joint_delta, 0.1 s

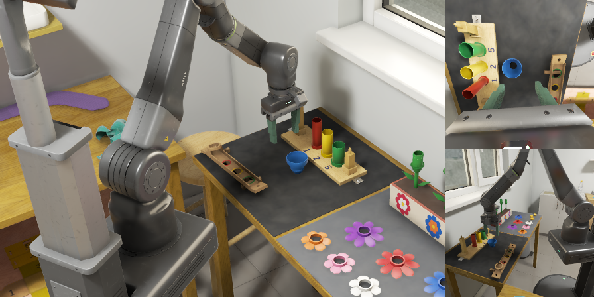R joints 6 45 89 0 46 -71, 547 -117 865, 0 0 -100, -91 42 0, 65. Torso joints 454. Base. Camera -939 -897 1966, 69 46 -56, 50 -86 -9

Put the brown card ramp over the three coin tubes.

R451485557503461553500
